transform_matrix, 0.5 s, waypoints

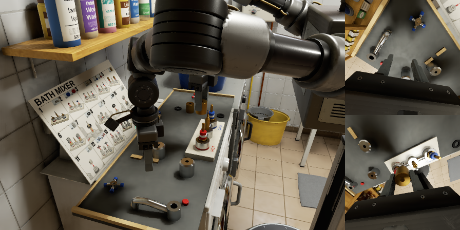R 425 54 1030, 0 -1 -100, -22 -98 1, 37. L 516 314 969, 0 0 -100, 49 -87 0, 50. Base. Camera 275 831 1407, 27 -84 -47, -95 -31 -1
right matrix: 0.976 -0.217 0.002 0.425 -0.217 -0.976 -0.006 0.054 0.004 0.006 -1.000 1.030; gripper: 0.037
left matrix: 0.870 0.494 0.000 0.516 0.494 -0.870 0.001 0.314 0.001 -0.001 -1.000 0.969; gripper: 0.050
base: 0.000 0.000 0.000

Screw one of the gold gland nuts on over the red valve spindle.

right matrix: 0.998 -0.069 0.002 0.409 -0.069 -0.998 -0.006 0.086 0.003 0.005 -1.000 0.994; gripper: 0.029
left matrix: 0.867 0.498 0.003 0.516 0.498 -0.867 0.004 0.313 0.005 -0.002 -1.000 0.969
base: 0.001 0.000 0.000
